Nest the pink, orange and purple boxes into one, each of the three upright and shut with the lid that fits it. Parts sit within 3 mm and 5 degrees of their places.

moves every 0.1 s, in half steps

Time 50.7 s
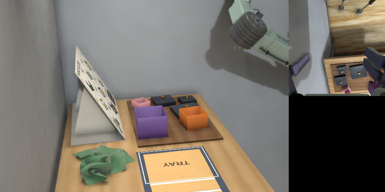C520 R602593656500600500502500400120e588561571

hold
B505501500
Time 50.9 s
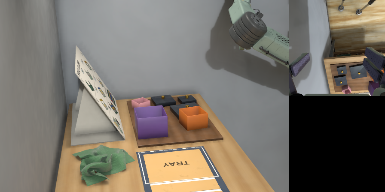C520 R602593656500600500502500400120e588561571

B517503500
B530506500
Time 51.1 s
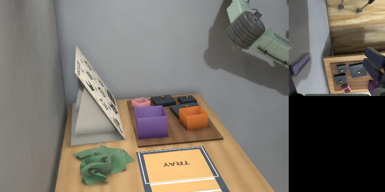C520 R599593655499600500502500400120e585561571

B534507500
B525505501
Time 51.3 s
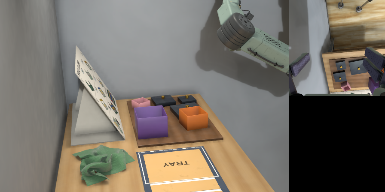C520 R590594653500600500502500400120e578561569

hold
hold
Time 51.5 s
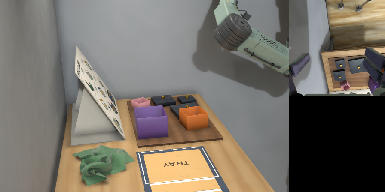C520 R589594653500600500503500400120e575561568

hold
hold
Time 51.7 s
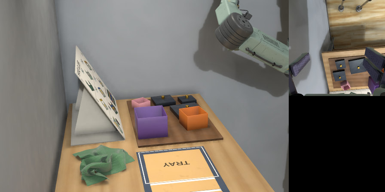C520 R590593653500600500502500400120e575561568

hold
hold
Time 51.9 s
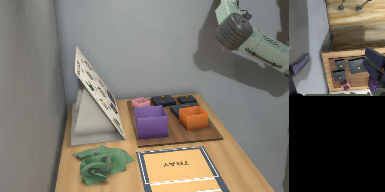C520 R590593653500600500502500400120e575561568

R481514473500496500460
R462528444500494500460
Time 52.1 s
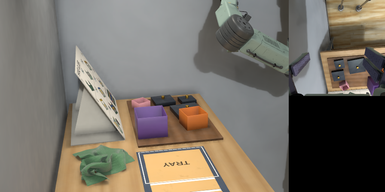C520 R588595649500600500504500400118e575562566

R448538423500492500460
R443540417500490500460e535538410
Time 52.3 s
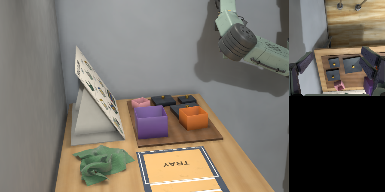C520 R582599641500600500507500400103e576568558

R441542411500490500460e552526406
R441542411498490501460e561514413
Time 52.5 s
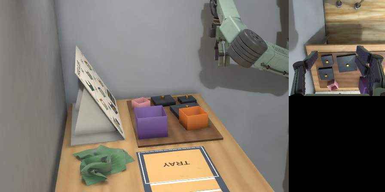C520 R576604632500600501511501401085e582571548

R442544413498490501460e563512423
R442544413498490501460e556520434
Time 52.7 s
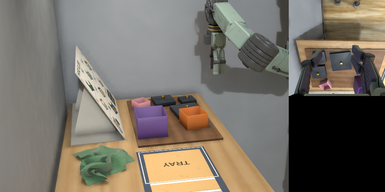C520 R570609623500600500514500401067e588572540

R442542413500490500467e561512441
R439542412500490500500e557514447
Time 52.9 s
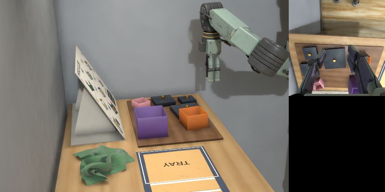C520 R563613614501600500518500402049e594574534

R442542413499490503500e550520456
R442542415499490503500e549506465
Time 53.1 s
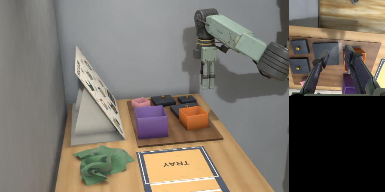C520 R557618604500600500521500402039e600576529

R441542415498490501500e545502471
R443540417498490501500
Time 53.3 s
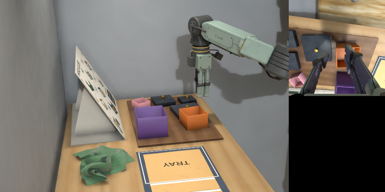C520 R551622595501600500525500403039e605576525

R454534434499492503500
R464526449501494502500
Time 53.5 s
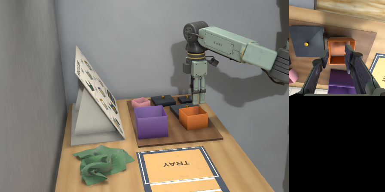C520 R547626589500600500528500404039e607579523

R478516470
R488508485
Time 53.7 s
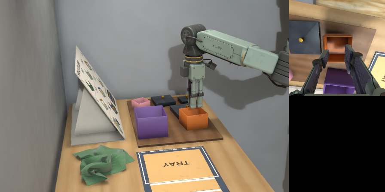C520 R545627586500600501528501404039e607581522

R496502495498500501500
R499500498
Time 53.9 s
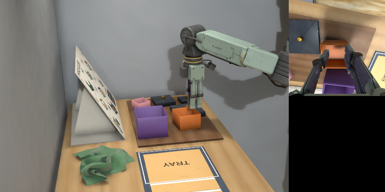C520 R544627585500600500528500404039e607581522

hold
hold
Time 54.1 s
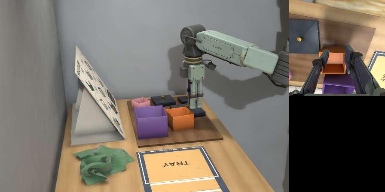C520 R544627585500600500528500404039e607581522

R470500499
R444500498
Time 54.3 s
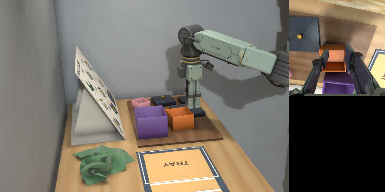C520 R540627585500600500528500404039e606581523

R442502498
R457502499
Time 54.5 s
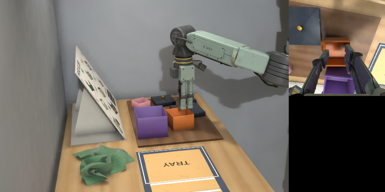C520 R535627585501600500528500404039e602582525

R476500498
R487498500
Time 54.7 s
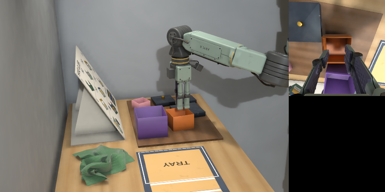C520 R533627585500600500528500404039e600582527

hold
hold
hold
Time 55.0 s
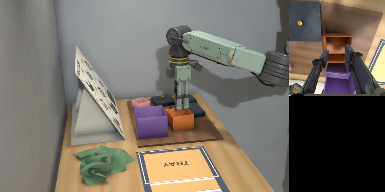C520 R532627585500600500528500404039e600582527

R497518499
R496536500
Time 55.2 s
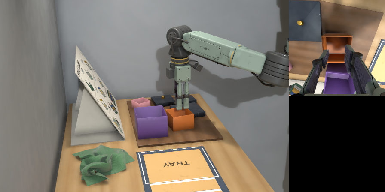C520 R532628585500600500528500404039e600582527

R498542501
R498534501500500500516
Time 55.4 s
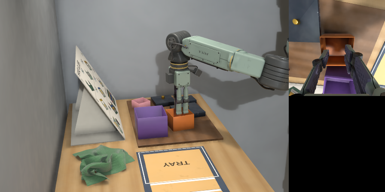C520 R532633585500600500528500404039e599584526

R500522500
R500512500
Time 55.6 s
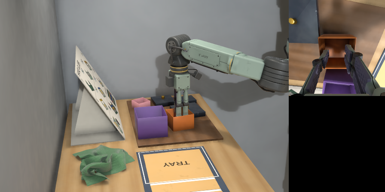C520 R532636585500600500528500404039e599586526

hold
hold
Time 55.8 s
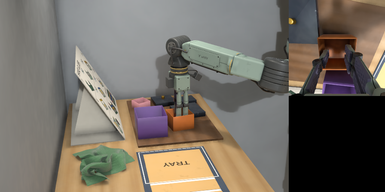C520 R532636585500600500528500404040e599586526

hold
hold
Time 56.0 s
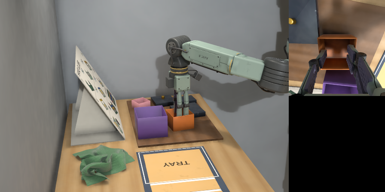C520 R532636585500600500528500404053e599586526

hold
hold
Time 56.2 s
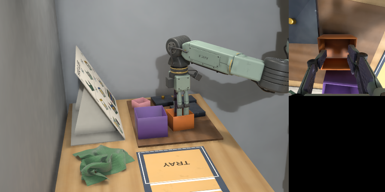C520 R532636585500600500528500404053e599586526

R500462500
R500424500
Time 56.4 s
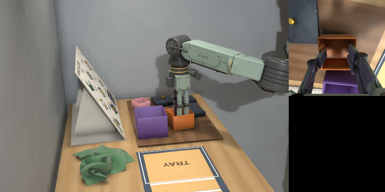C520 R531634585500600500528500404053e599585526

R497400499
R490400497
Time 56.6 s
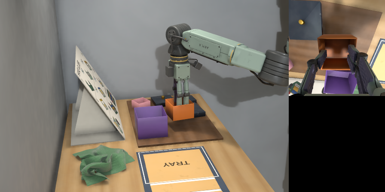C520 R531623585500600500529500404053e599580528

R472420489500504500500
R452446480500508500500
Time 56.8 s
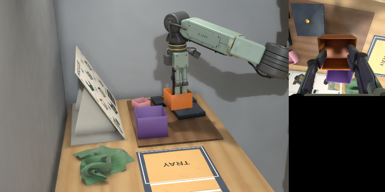C520 R529614584500600500527500404053e598575530

R426478468500514500500
R411498461500516500500
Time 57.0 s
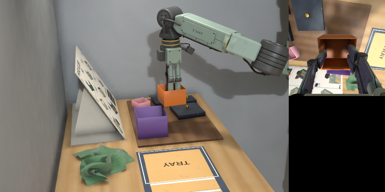C520 R522610581500600500523500403053e595575533

R409510462498516501500
R423512467498514501500
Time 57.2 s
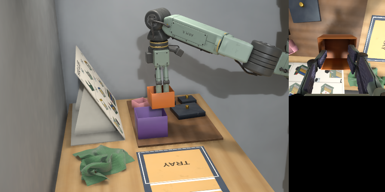C520 R512611576501600500517500401053e589576538

R449508478
R471504485499504503500
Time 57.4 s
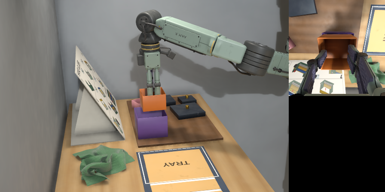C520 R506612574501600500514500401053e586576541

R487504494
hold
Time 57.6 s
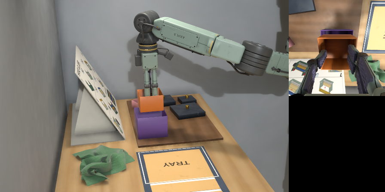C520 R505612573500600500513500401053e585577541

hold
hold
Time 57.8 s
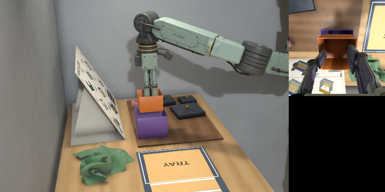C520 R504612573500600500513500401053e585577541

R500516500
R501534502
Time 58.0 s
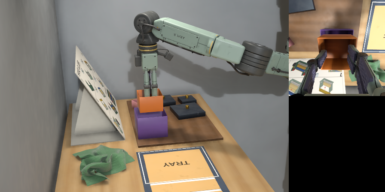C520 R504613573500600500513500401053e585577541

R501556502
R501568502
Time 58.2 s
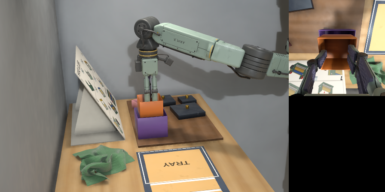C520 R505619574500600500513500401053e585580540

R500574500
R502570499
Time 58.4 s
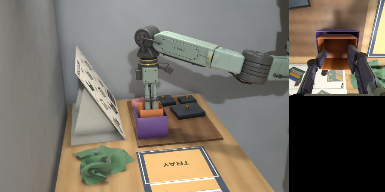C520 R505627574500600500513500401053e586584538

R502554499
R500536500
